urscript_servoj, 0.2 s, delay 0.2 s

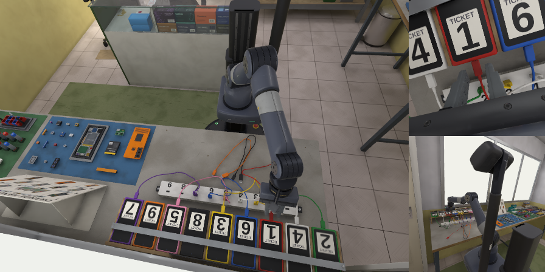R joints -16 47 54 -7 60 20, 687 152 126, 34 -1 -94, -3 -100 0, 28. Torso joints 463. Base. Camera 890 9 908, -52 -14 -84, -14 99 -8
servoj([-0.2718, 0.8210, 0.9385, -0.1155, 1.0483, 0.3454])
rq_move(191)
set_torso([0.463])
set_base([0.000, 0.000, 0.0000])

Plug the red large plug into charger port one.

servoj([-0.2701, 0.6944, 1.0166, 0.0422, 1.2396, 0.4219])
set_base([0.000, 0.000, 0.0001])
